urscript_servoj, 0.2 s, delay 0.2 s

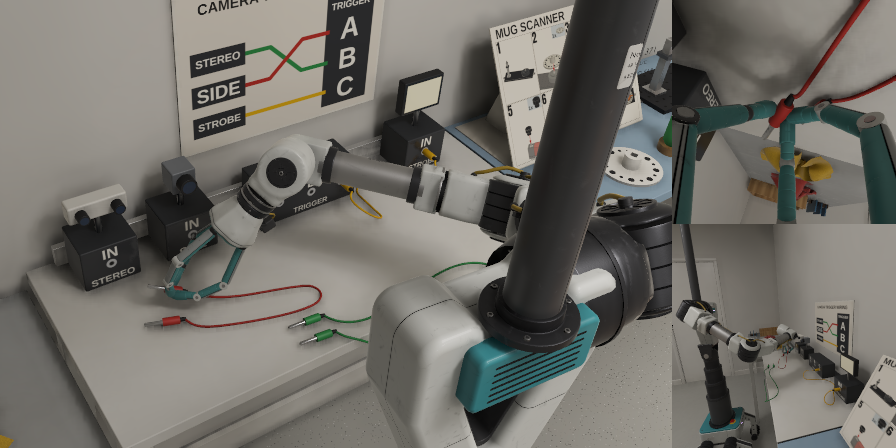R joints 56 24 -64 82 -103 60 60, 577 135 39, 13 62 -77, -96 26 5, 6, tips 0 -14 198, 3 6 196, -4 6 196. Torso joints 369. Camera -354 414 995, 65 -41 -64, -48 -88 7
servoj([0.9754, 0.4242, -1.1197, 1.4337, -1.7922, 1.0388, 1.0542])
rq_move(246)
set_thumb([0.000, -0.014, 0.198])
set_index([0.003, 0.006, 0.196])
set_middle([-0.004, 0.006, 0.196])
set_torso([0.369])

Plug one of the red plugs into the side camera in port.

servoj([1.0705, 0.4203, -1.1298, 1.4850, -1.9510, 1.2040, 1.7117])
rq_move(190)
set_thumb([0.000, 0.020, 0.183])
set_index([-0.029, -0.016, 0.176])
set_middle([0.027, -0.017, 0.175])
